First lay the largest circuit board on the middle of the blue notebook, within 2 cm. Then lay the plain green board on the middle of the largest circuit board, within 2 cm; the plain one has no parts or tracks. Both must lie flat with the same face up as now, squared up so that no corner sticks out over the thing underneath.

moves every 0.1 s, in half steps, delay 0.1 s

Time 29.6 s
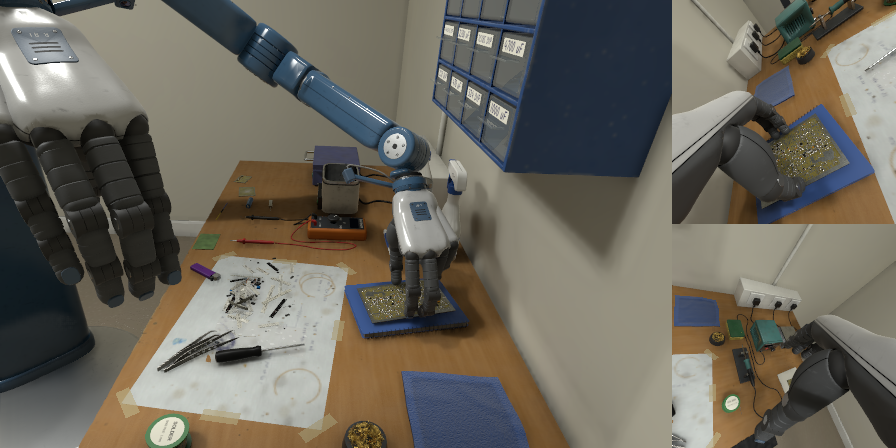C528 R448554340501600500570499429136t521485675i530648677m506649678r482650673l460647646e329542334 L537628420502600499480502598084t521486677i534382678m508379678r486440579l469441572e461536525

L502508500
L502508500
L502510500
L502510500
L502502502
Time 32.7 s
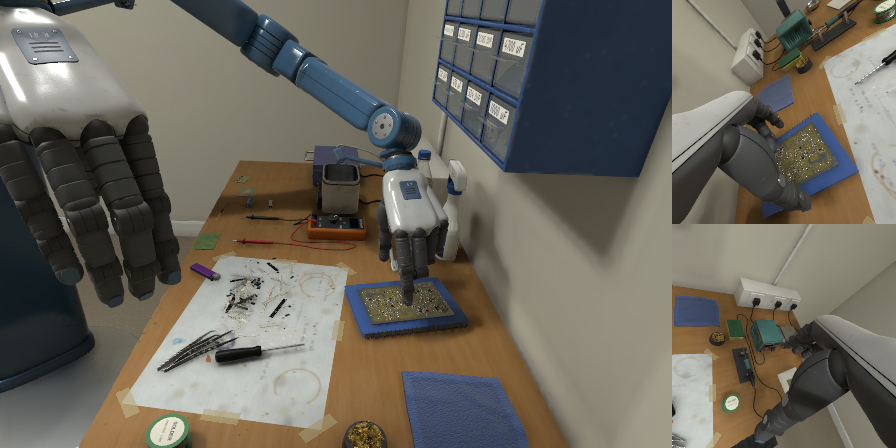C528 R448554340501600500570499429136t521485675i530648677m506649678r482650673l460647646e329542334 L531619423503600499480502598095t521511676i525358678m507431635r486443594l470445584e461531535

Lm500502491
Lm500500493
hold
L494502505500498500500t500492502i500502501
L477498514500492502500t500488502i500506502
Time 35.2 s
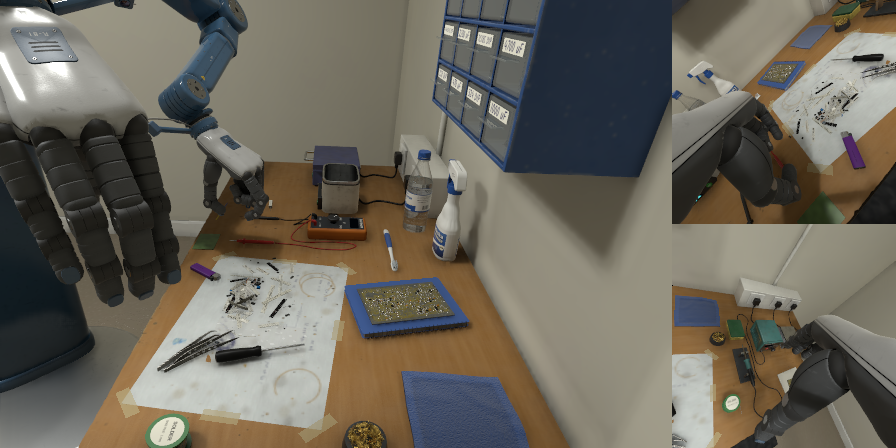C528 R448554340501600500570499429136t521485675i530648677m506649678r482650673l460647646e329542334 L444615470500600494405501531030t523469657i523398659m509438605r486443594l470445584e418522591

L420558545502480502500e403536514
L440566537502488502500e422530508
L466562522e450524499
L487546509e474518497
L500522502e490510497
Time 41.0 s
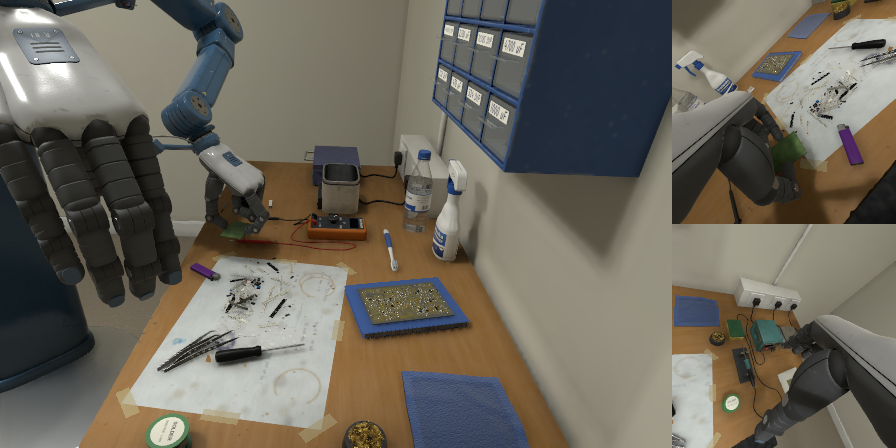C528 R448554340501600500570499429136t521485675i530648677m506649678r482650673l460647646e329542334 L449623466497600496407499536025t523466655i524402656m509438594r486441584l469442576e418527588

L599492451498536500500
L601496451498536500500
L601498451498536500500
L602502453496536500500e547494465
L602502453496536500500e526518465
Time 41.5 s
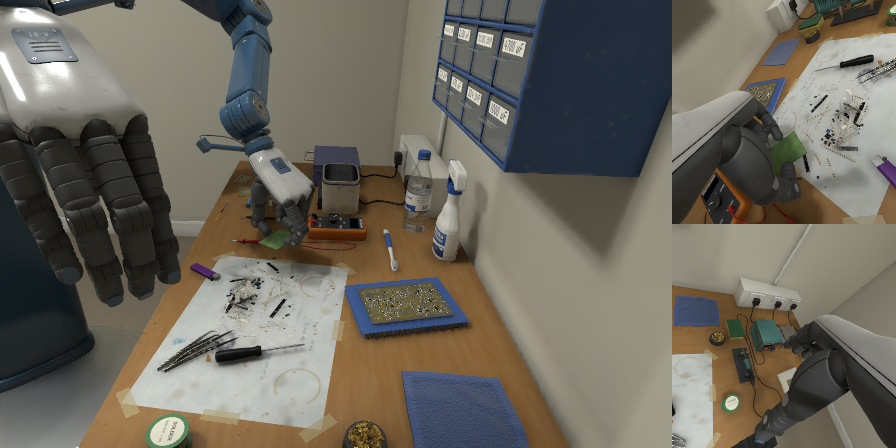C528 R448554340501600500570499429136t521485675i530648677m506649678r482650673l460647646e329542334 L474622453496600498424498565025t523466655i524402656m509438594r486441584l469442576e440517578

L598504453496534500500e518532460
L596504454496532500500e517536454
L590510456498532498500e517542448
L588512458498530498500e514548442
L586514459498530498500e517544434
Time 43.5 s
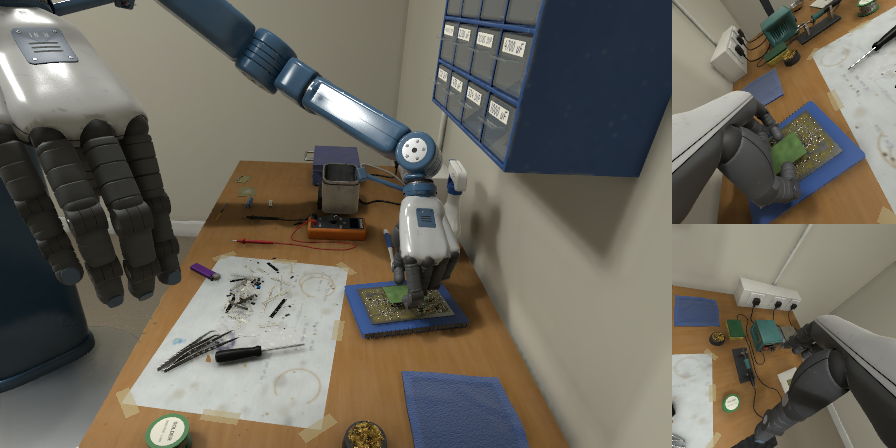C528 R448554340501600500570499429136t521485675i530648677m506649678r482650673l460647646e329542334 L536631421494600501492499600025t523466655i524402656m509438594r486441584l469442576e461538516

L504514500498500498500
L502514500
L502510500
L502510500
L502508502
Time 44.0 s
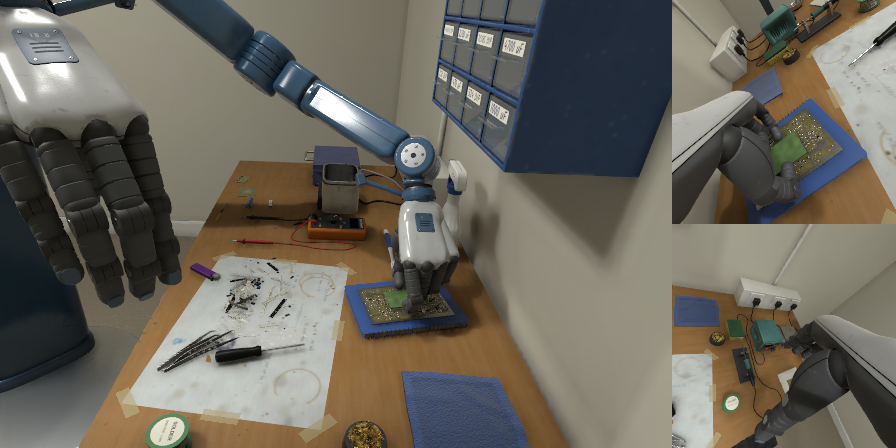C528 R448554340501600500570499429136t521485675i530648677m506649678r482650673l460647646e329542334 L536634421495600500492500600025t523466655i524402656m509438594r486441584l469442576e461539515

L502510502
L502510502
L502502500t501496499i501503499
hold
hold
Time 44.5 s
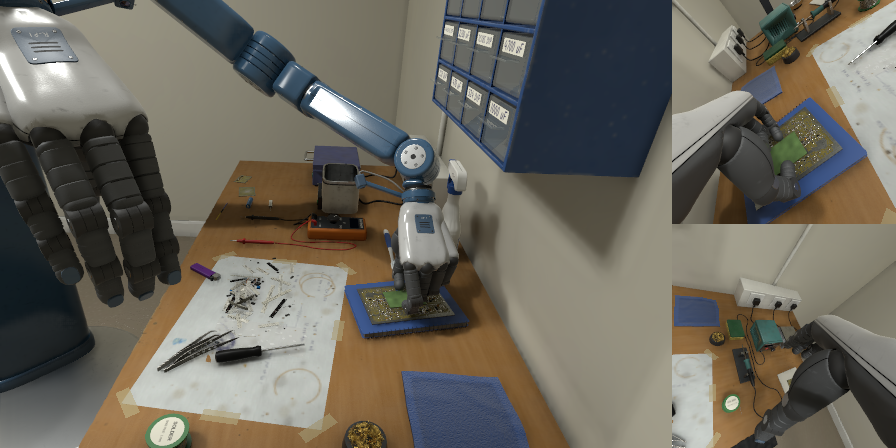C528 R448554340501600500570499429136t521485675i530648677m506649678r482650673l460647646e329542334 L536634421496600500492500600023t524464654i524403656m509438594r486441584l469442576e460539515

hold
hold
hold
L502504502
Lt499500502i499500502m500500503r500500502l501501502
Lt497503503i498496504m500501508r500502507l501503504
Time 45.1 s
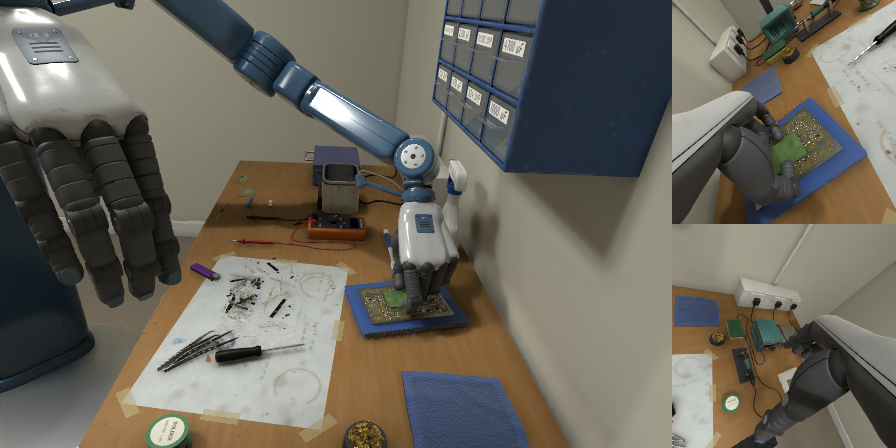C528 R448554340501600500570499429136t521485675i530648677m506649678r482650673l460647646e329542334 L536634421496600500492500600023t524464655i524403656m509438594r486441584l469442576e460539515

Lt499507505i498493505m500500509r500501506l501503505
Lt498507504i498493505m500500508r500499505l501502504
Lt498505503i498492504r500500503
L502506502t499503502i499493504r500500503l500500502
L502502500t499502501i499493503
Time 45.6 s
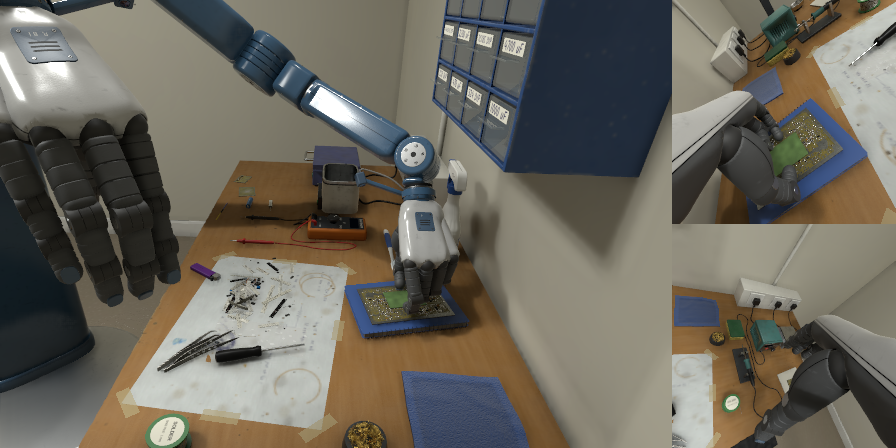C528 R448554340501600500570499429136t521485675i530648677m506649678r482650673l460647646e329542334 L536633421496600499492500600031t521471660i522398661m509438605r486442592l470446582e461539515

L500494500t498501501i499494503r500501502l500499502
L498482498t500500501
L492470497t502500500i500499500
L473472495i500503498
L451480495
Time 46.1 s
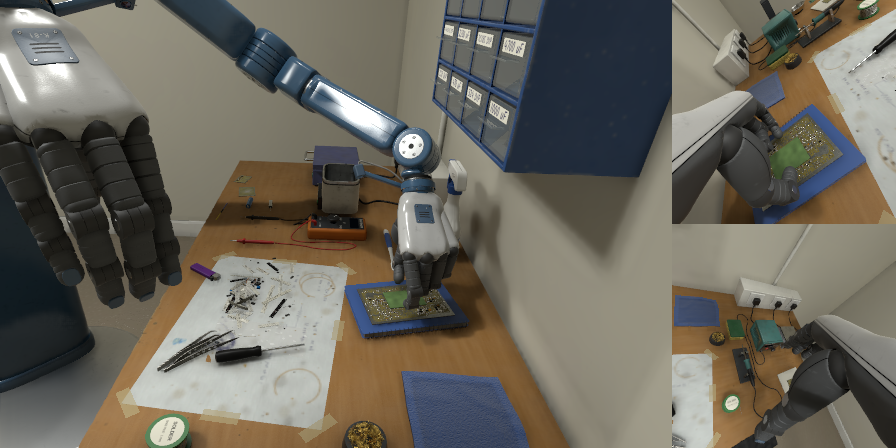C528 R448554340500600500570500429136t521485675i530648677m506649678r482650673l460647646e329542334 L535628420496600500492500600035t521472661i521392664m509438605r486443594l470445584e461538519

L429480496i500503499
L415472495
L409468500
L412466501
L414466503
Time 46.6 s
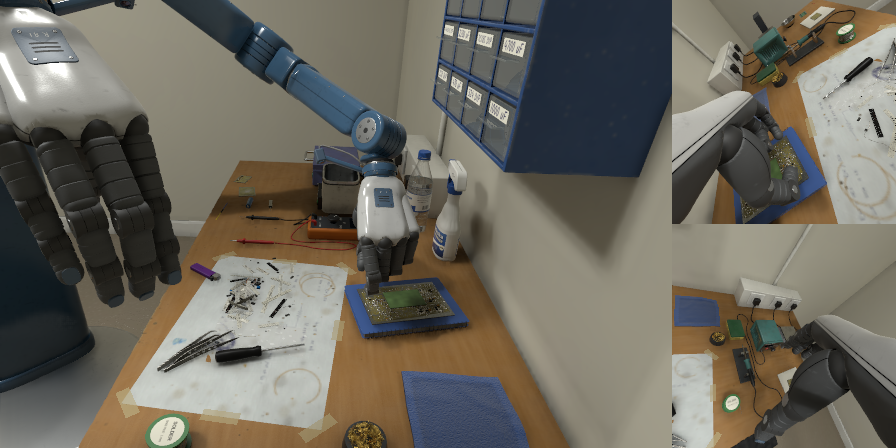C528 R448554340501600500570500429136t521485675i530648677m506649678r482650673l460647646e329542334 L514620420497600500491499600034t522472661i522395663m509438605r486443594l470445584e457536535

L420468505
L436476505
L456482503
L478492502
hold
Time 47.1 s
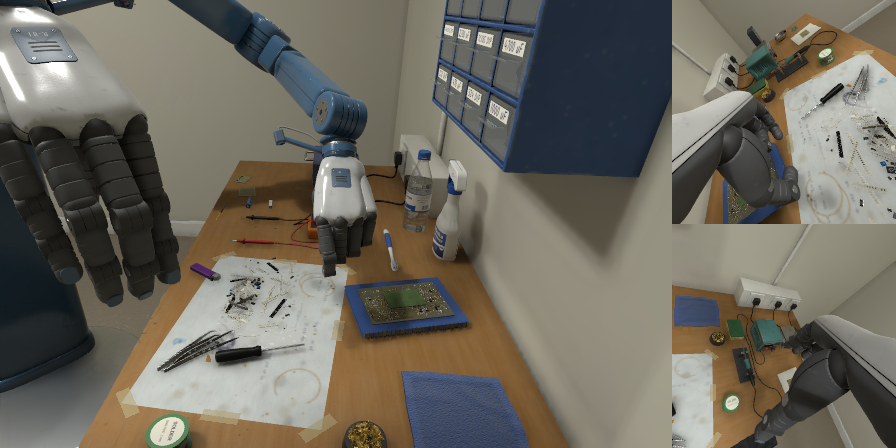C528 R448554340501600500570499429136t521485675i530648677m506649678r482650673l460647646e329542334 L496613421497600500491500600034t522472661i522396663m509438605r486443594l470445584e455531548

hold
hold
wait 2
L504504500
hold
hold
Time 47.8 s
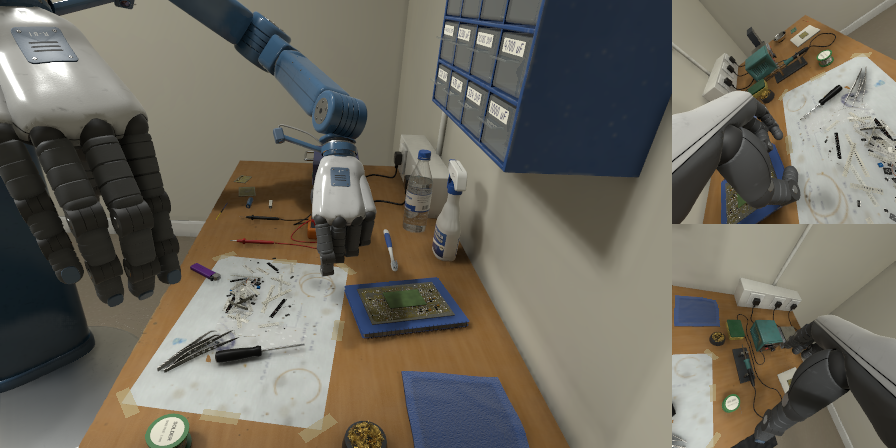C528 R448554340501600500570499429136t521485675i530648677m506649678r482650673l460647646e329542334 L496613421496600500492500600034t522472661i522396663m509438605r486443594l470445584e455531548

L502504500t500499500
L498504500500490500500t501496494i501503494
L494506501500478500500t502493494i502507494
L488506503500468500500t502490495i502509495
L487506505500464498500t501491499i501510499
L487506505500462498500i501510500
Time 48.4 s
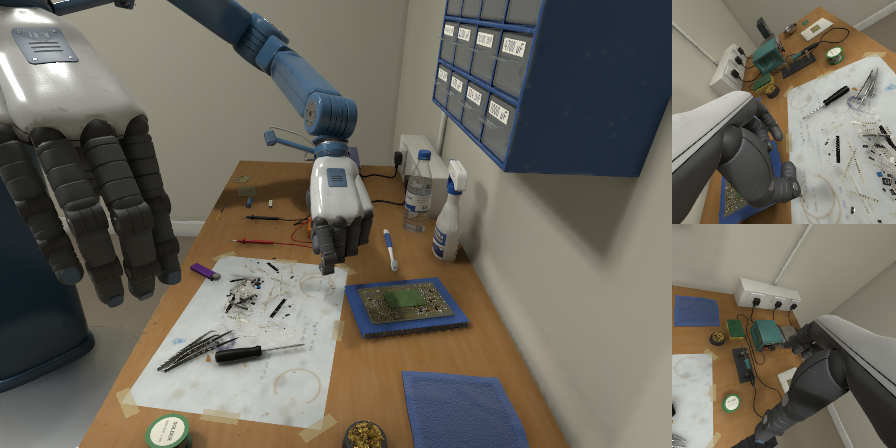C528 R448554340501600500570499429136t521485675i530648677m506649678r482650673l460647646e329542334 L495613421495600500478499597023t524465655i524402657m509438605r486443594l470445584e453531551

L486508503500462500500i501510500
L486510503500462500500t501497500i501506500
L486512503502462498500t501494500i501506500
L486512503502460498500t500491500i500505500
L486512503502460498500t500500499i500503499r500500499
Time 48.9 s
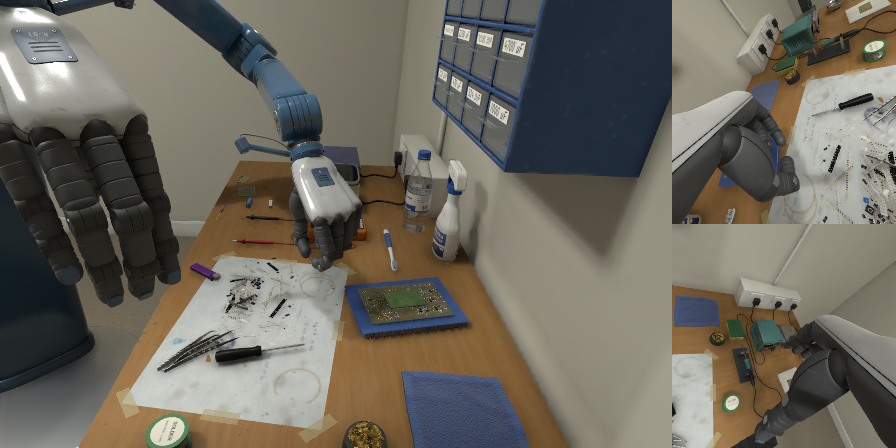C528 R448554340501600500570499429136t521485675i530648677m506649678r482650673l460647646e329542334 L490615422497600497442500581007t525455655i525415657m509438605r486443594l470445584e441542554

L486512503504462500500t501494496i502510495m500500497r500499497l501499498
L488514503504462500500t500500499i500501500m500500501r500499500l500500501
L488516503504462498500t500496501m500500501r500500501l500500501
L488516503504462498500t499500501i499498501r500500501
L490516501502460500500t500493497i501507496m500500497r500500497l501499498e456548462
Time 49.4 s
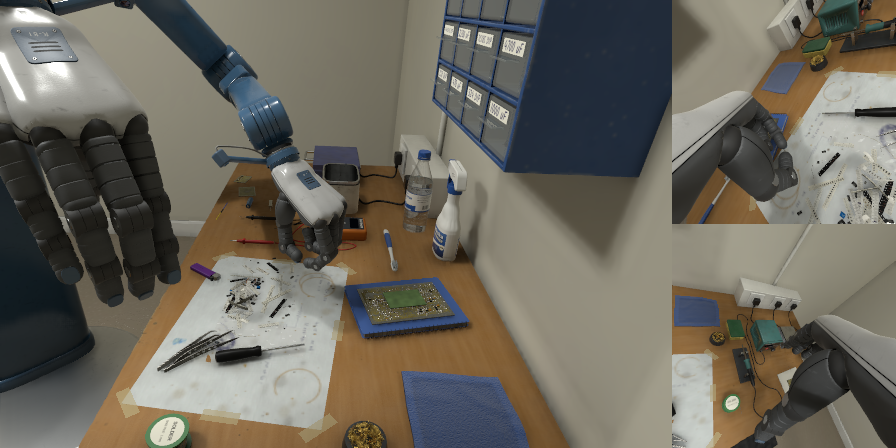C528 R448554340501600500570499429136t521485675i530648677m506649678r482650673l460647646e329542334 L487617423498600497419500559000t525451654i526419656m509438605r486443594l469445584e431553550

L490518503502460500500t500498500i500499500m499500500r499500500l501500500
L490520503504462500500m500500501r500500501
L490520501504462500500
L494518501504462500500t500501501
L494520501504460500500
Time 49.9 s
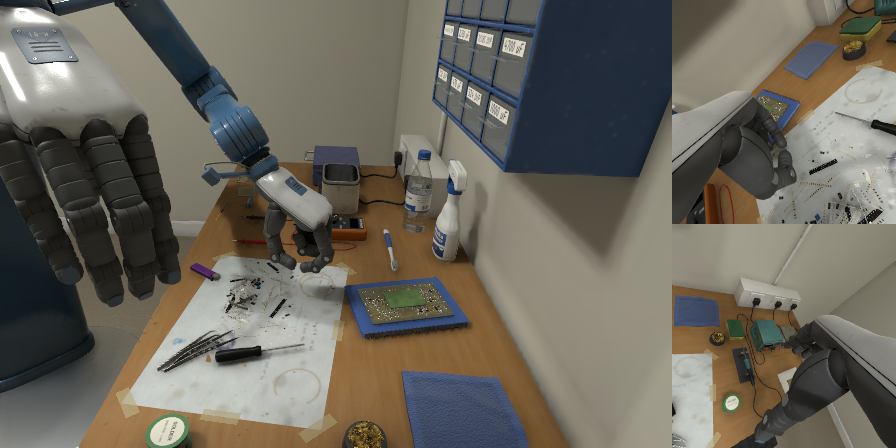C528 R448554340501600500570499429136t521485675i530648677m506649678r482650673l460647646e329542334 L484620424499600497403500526000t525448654i526419656m509438605r486443594l470445585e419564541

L496520500504460500500
L496520500504462502500e470532441
L496520500504462502500e474528440
L496522502504460500500e473526438
L498522500504460500500
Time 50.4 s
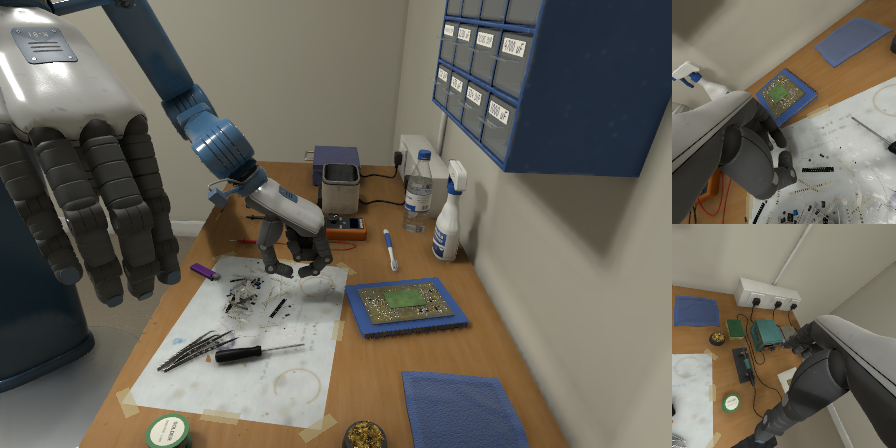C528 R448554340501600500570499429136t521485675i530648677m506649678r482650673l460647646e329542334 L483624424500600498400500491000t525448655i526418656m509438606r486443594l470445585e410573528

L500520500504462502500
L498520498504462502500
L498522498504462502500
L500522498504462502500
L500522500502464502500
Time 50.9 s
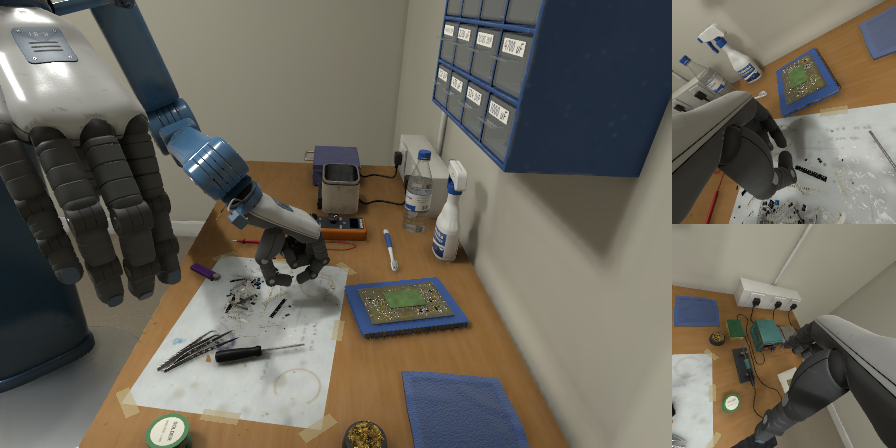C528 R448554340501600500570499429136t521485675i530648677m506649678r482650673l460647646e329542334 L482628424500600499410500456000t525448655i526418656m509438606r486443594l470445585e403578513

L500530498502476500500
L500540500502488500500e496502478
L502530502
hold
hold
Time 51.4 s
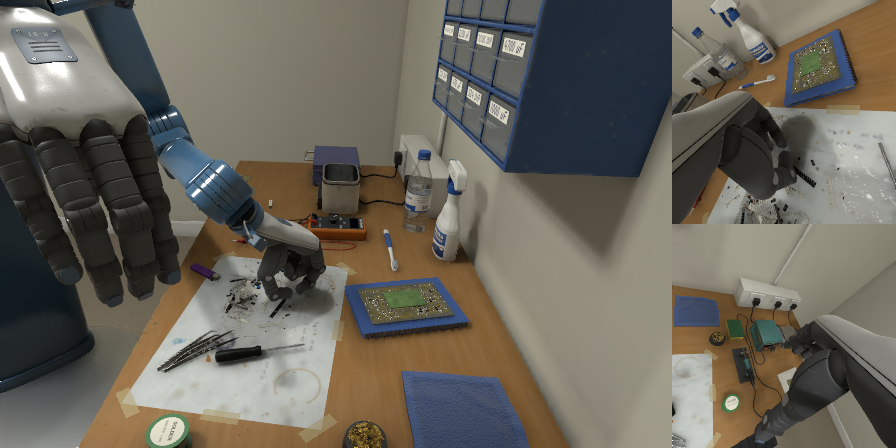C528 R448554340501600500570499429136t521485675i530648677m506649678r482650673l460647646e329542334 L482635424501600500420500440000t525448655i526418656m509438606r486443594l470445585e400579505

hold
L502504500
hold
L502506500
L504510500
L504512500
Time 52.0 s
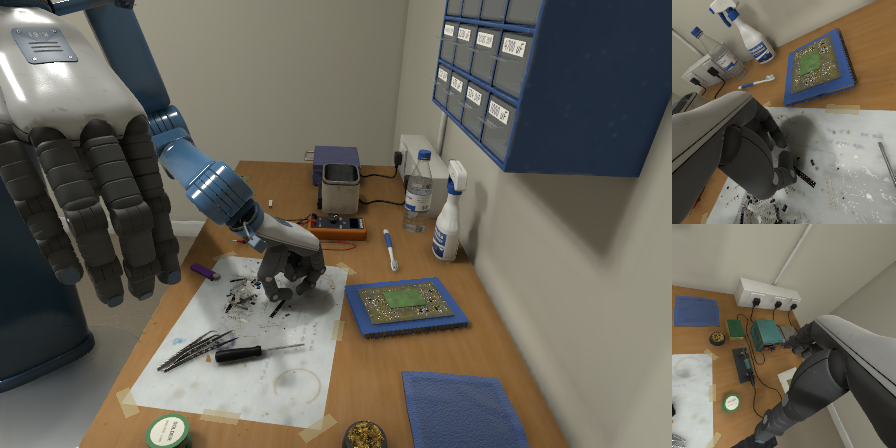C528 R448554340501600500570499429136t521485675i530648677m506649678r482650673l460647646e329542334 L482636424500600500420500440000t525448655i526418656m509438606r486443594l470445585e400579505

L504512500
L502510500
L502508500
L502508502
L502510502
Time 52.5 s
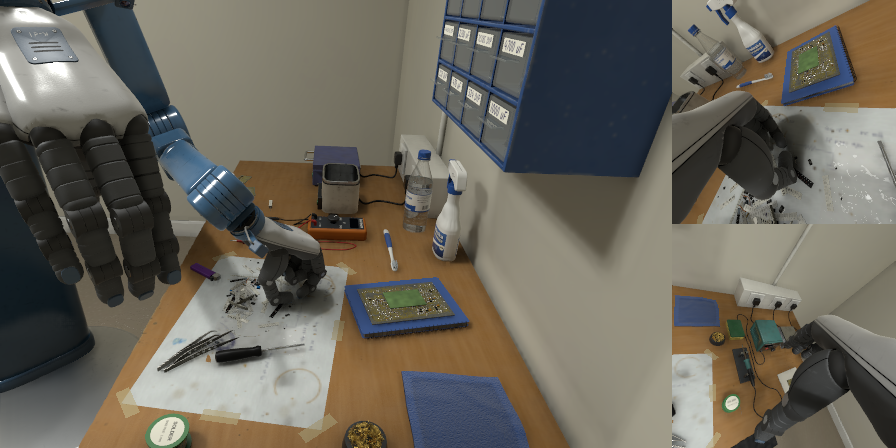C528 R448554340501600500570499429136t521485675i530648677m506649678r482650673l460647646e329542334 L482637424500600500420500440000t525448655i526418656m509438606r486443594l470445585e400580504

L502510500
L502508500
L502502500
hold
hold
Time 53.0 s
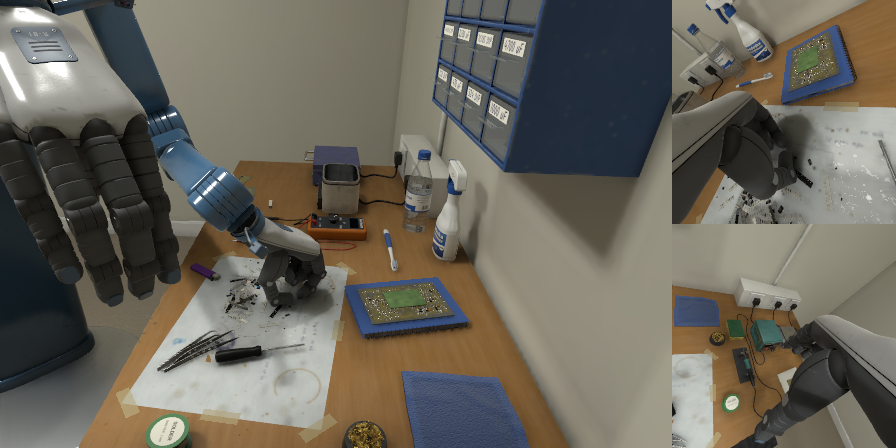C528 R448554340501600500570499429136t521485675i530648677m506649678r482650673l460647646e329542334 L482638424501600500420500440000t525448655i526418656m509438606r486443594l470445585e400580504

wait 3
L502504500
L502506500
L502508500
hold
hold
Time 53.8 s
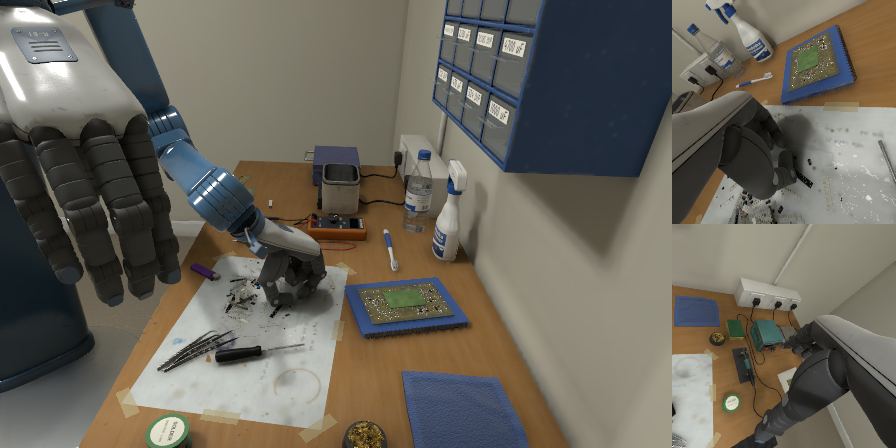C528 R448554340501600500570499429136t521485675i530648677m506649678r482650673l460647646e329542334 L482638424501600500420500440000t525448654i526418656m509438606r486443594l470445585e400580504

L502506500
hold
Li499499501
hold
Lt499501500
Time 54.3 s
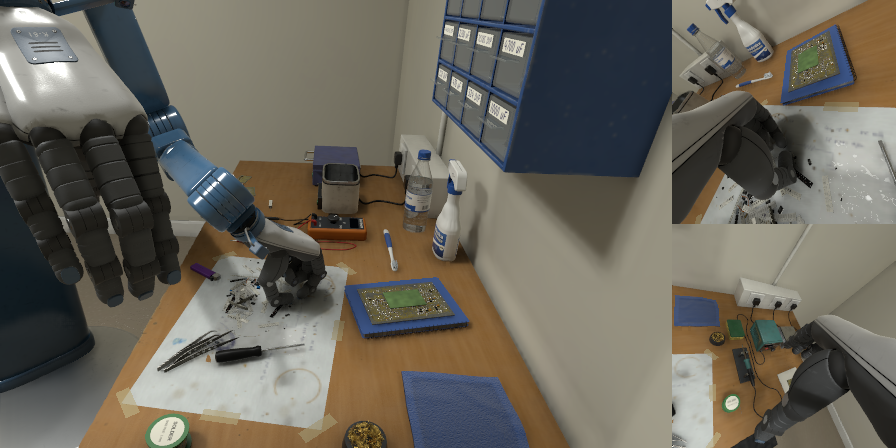C528 R448554340501600500570499429136t521485675i530648677m506649678r482650673l460647646e329542334 L482638424501600500420500440000t525448654i526418656m509438606r486443594l470445585e400580504

Li499499502
L502500500t500505501i499495502
L502494500t500508500i498490501
L500494498500494502500t501510500i498486500
L498496496500486502500t500511501i499489499
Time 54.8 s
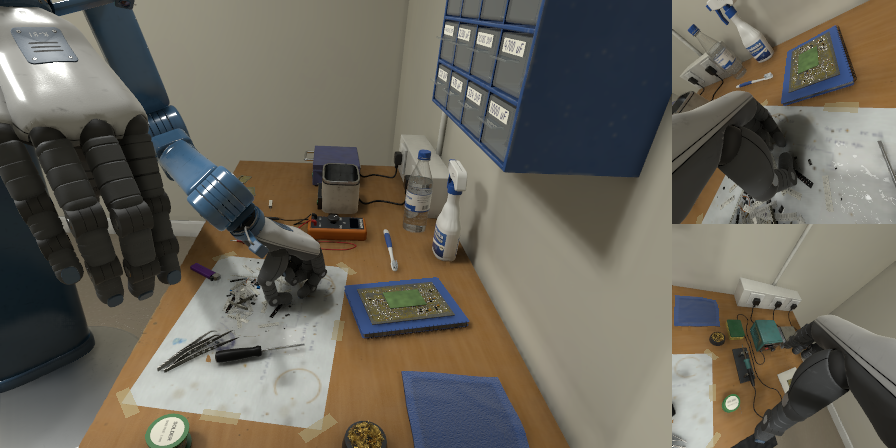C528 R448554340501600500570499429136t521485675i530648677m506649678r482650673l460647646e329542334 L482637424501600500420500440005t524452655i525414658m509438606r486443594l470445585e400580504

L497498492500478502500t499510500i499491499
L497500488502474500500t499508500
L497500486502472500500
L495504487502472502500
L495502488500472502500
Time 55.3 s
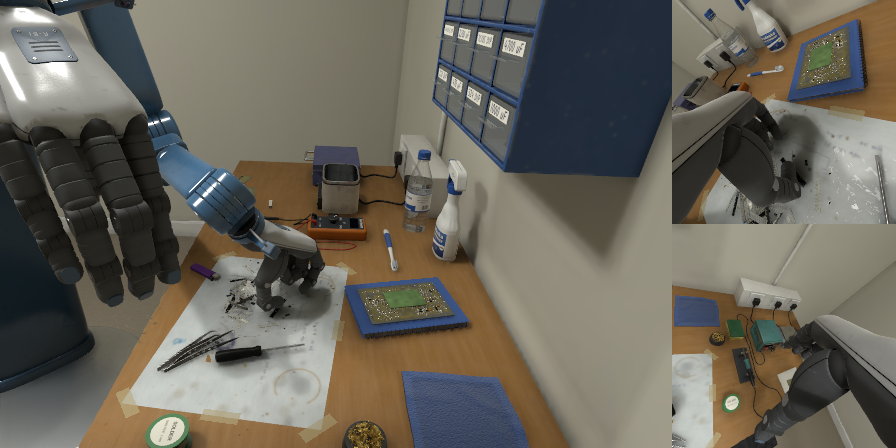C528 R448554340501600500570499429136t521485675i530648677m506649678r482650673l460647646e329542334 L481636422500600500433500426026t523466655i523400656m509438606r486443594l470445585e398580494

L495504490500476500500
L497502492502482500500
hold
hold
hold
